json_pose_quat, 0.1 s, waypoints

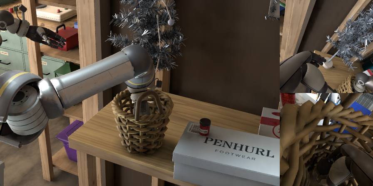R 540 -342 69, 28 -16 -95, -88 -44 -18, 19, tips 13 17 104, 12 60 105, 5 36 54, -8 34 49, -18 34 44. L 524 49 342, -2 -93 -38, -95 -10 29, 81, tips 13 10 103, 18 -89 104, 3 -89 105, -11 -90 102, -24 -88 86. Camera -630 -897 915, 78 40 -47, 46 -89 1
{"right": {"position": [0.540, -0.342, 0.069], "rotation": [0.007, -0.834, 0.528, -0.161], "gripper": 0.019, "thumb": [0.013, 0.017, 0.104], "index": [0.012, 0.060, 0.105], "middle": [0.005, 0.036, 0.054], "ring": [-0.008, 0.034, 0.049], "little": [-0.018, 0.034, 0.044]}, "left": {"position": [0.524, 0.049, 0.342], "rotation": [0.456, 0.667, -0.494, 0.321], "gripper": 0.081, "thumb": [0.013, 0.010, 0.103], "index": [0.018, -0.089, 0.104], "middle": [0.003, -0.089, 0.105], "ring": [-0.011, -0.090, 0.102], "little": [-0.024, -0.088, 0.086]}}

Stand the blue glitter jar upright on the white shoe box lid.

{"right": {"position": [0.534, -0.330, 0.139], "rotation": [0.011, -0.833, 0.529, -0.164], "gripper": 0.004, "thumb": [0.015, 0.029, 0.102], "index": [0.014, 0.049, 0.103], "middle": [0.005, 0.037, 0.053], "ring": [-0.008, 0.035, 0.047]}, "left": {"position": [0.524, 0.048, 0.343], "rotation": [0.455, 0.668, -0.494, 0.320]}}
